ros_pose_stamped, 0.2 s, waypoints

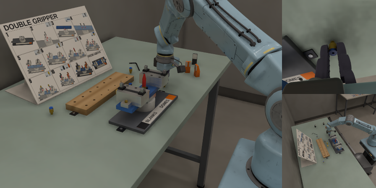R 544 -403 26, 0 0 -100, -19 -98 0, 13. Base. Camera 94 651 549, 41 -79 -45, -88 -47 2
pose: {position: {x: 0.5438, y: -0.4033, z: 0.0261}, orientation: {x: -0.995, y: 0.095, z: -0.002, w: 0.000}}
gripper: {position: 0.0127}
base: {forward: 0.0000, left: 0.0000, turn_left: 0.000}

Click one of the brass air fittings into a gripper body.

pose: {position: {x: 0.5436, y: -0.4032, z: 0.0260}, orientation: {x: -0.995, y: 0.095, z: -0.002, w: 0.000}}
gripper: {position: 0.0000}
